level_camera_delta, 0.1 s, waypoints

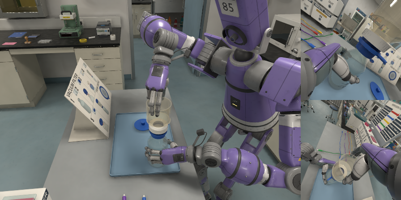R 30 409 584, -1 100 0, -32 -1 -95, 85, tips 14 -2 124, 24 97 125, 7 97 125, -10 44 56. L 25 619 588, -53 34 77, 82 0 57, 77, tips 15 0 124, 21 -92 125, 4 -93 125, -13 -94 121. Base. Camera 712, 0 56 83, 100 0 0

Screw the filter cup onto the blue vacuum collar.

R500500500500531500486t501519501i499489501m500490500r500500500 L500500499500500500485t502466498i499518500m500511500r501506501 B500499500
